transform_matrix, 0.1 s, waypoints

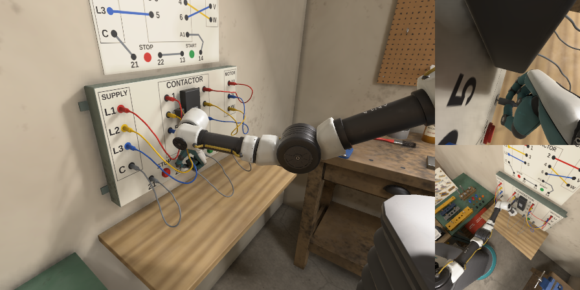R 667 -381 128, 59 16 -79, -42 -78 -47, 1, tips 15 35 106, 18 56 108, 7 45 62, -10 43 56, -22 42 51. Base. Camera 348 306 549, 23 -88 -41, -97 -25 -2
matrix: 0.693 -0.416 0.589 0.667 -0.606 -0.778 0.164 -0.381 0.390 -0.471 -0.791 0.128; gripper: 0.001; thumb: 0.015 0.035 0.106; index: 0.018 0.056 0.108; middle: 0.007 0.045 0.062; ring: -0.010 0.043 0.056; little: -0.022 0.042 0.051
base: 0.000 0.000 0.000

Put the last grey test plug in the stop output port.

matrix: 0.694 -0.416 0.588 0.667 -0.606 -0.778 0.164 -0.381 0.389 -0.470 -0.792 0.128; gripper: 0.006; thumb: 0.014 0.031 0.106; index: 0.017 0.061 0.108; middle: 0.007 0.044 0.064; ring: -0.010 0.043 0.055
